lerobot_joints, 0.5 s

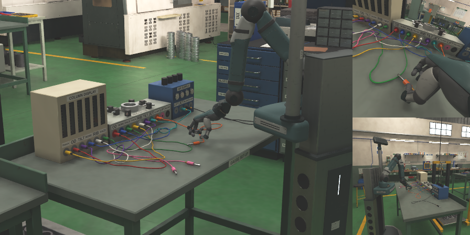R joints -47 31 144 -40 39, 326 331 27, -13 42 -90, 96 29 0, 15, tips 17 26 106, 17 68 108, 6 43 74. Torso joints 665. Base. Camera -1464 1603 767, 80 -52 -28, -55 -84 0
{"j1.pos": -46.8, "j2.pos": 31.4, "j3.pos": 144.2, "j4.pos": -39.6, "j5.pos": 38.9, "grip.pos": 15, "thumb_x.pos": 17.3, "thumb_y.pos": 25.8, "thumb_z.pos": 106.4, "index_x.pos": 17.4, "index_y.pos": 67.7, "index_z.pos": 107.6, "middle_x.pos": 6.5, "middle_y.pos": 43.3, "middle_z.pos": 73.8, "t1.pos": 665.2, "forward.pos": 0.0, "left.pos": 0.0, "turn_left.pos": 0.0}

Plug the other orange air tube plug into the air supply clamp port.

{"j1.pos": -46.7, "j2.pos": 34.7, "j3.pos": 143.3, "j4.pos": -42.4, "j5.pos": 39.0, "grip.pos": 15, "thumb_x.pos": 17.2, "thumb_y.pos": 25.6, "thumb_z.pos": 106.4, "index_x.pos": 17.4, "index_y.pos": 67.8, "index_z.pos": 107.5, "middle_x.pos": 6.5, "middle_y.pos": 43.3, "middle_z.pos": 73.9, "t1.pos": 665.2, "forward.pos": 0.0, "left.pos": 0.0, "turn_left.pos": 0.0}
